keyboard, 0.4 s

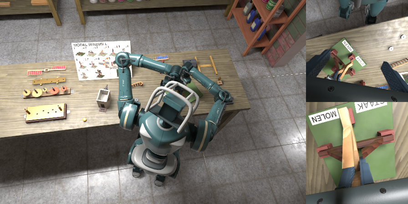R 312 1346 863, -1 100 -1, -54 0 84, 13. L 194 1144 676, 0 100 0, -96 0 28, 110. Base. Camera 1472, 6 88 46, 100 -7 0

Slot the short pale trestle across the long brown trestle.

R> f11 s1 x13
